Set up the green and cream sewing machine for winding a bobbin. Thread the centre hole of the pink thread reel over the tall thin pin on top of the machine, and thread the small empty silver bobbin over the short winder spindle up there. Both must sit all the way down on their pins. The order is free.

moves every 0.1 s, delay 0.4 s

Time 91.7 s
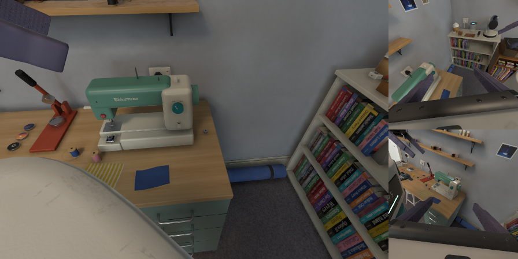C543 R554529277455543578584491554128e617566208 L464519308567557547558498419128e374542271

hold
L500500501
L500501505499499500500
L500502512497497500500e501496510
L500503519495495500500e501495517
L501506527493493500500e502494521
L501509534491491500500e504492524
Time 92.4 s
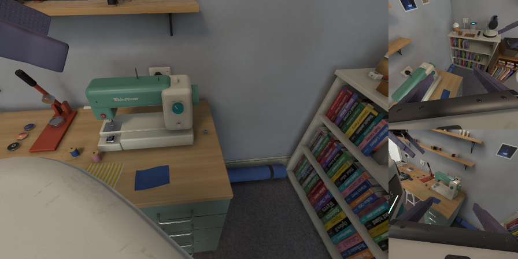C543 R554529277455543578584491554128e617566208 L464519308567557547558498419128e374541271

L502513540489489500500e506492529
L505518546489487501500e509492534
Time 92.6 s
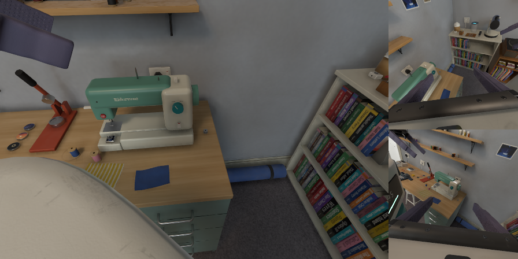C543 R554529277455543578584491554128e617566208 L464520311566559547561495421128e374540275

L507524550488485502500e513492539
L509531553488483503500e516494541
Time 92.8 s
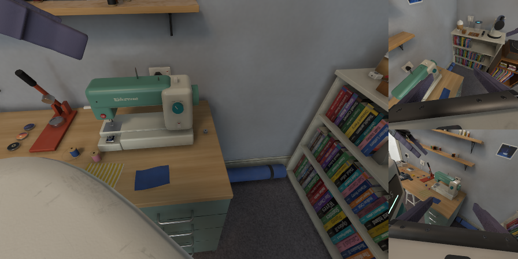C543 R554529277455543578584491554128e617566208 L464522318563562547565490425128e375538281

L512538555489482505500e518497542
L514545554490481506500e524499544
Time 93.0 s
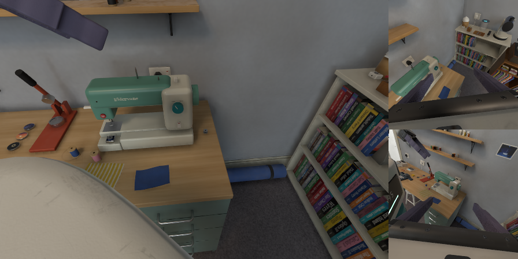C543 R554529277455543578584491554128e617566208 L465525327559566546571484432128e377537288

L516551551491480507500e528503544
L518556546493479508500
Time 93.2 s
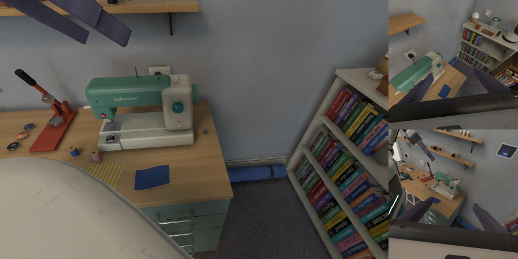C543 R554529277455544578584491554128e617566208 L466530339553572546579479442128e380535298

L519560540496480509500
L520562534499481509500e536515536
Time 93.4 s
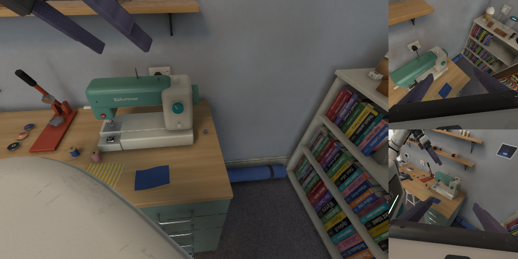C543 R554529277455544578584491554128e617566208 L469540351543578545587478456128e386535308

L520562528502483509500e536517531
L521560521505485509500e538520527
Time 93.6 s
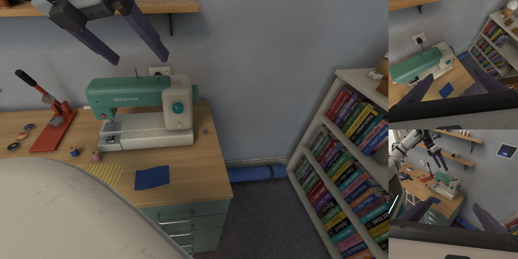C543 R554529277455544578584491554128e617566208 L473552362532583545594480471128e393537317

L522556514507487508500e538521523
L523551508508490506500
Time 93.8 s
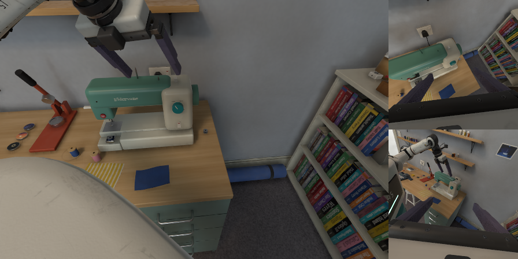C543 R554529277455544578584491554128e617566208 L477565370519587546598486486128e401540326

L523546503509493505500
L522541498510495503500
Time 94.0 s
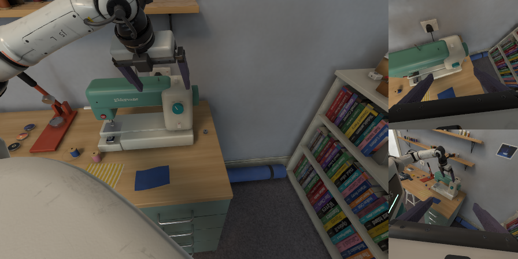C543 R554530277455544578584491554128e617566208 L482579376506587549600494498128e409545332

L521535495510496501500
L519528494508498500500e524516504
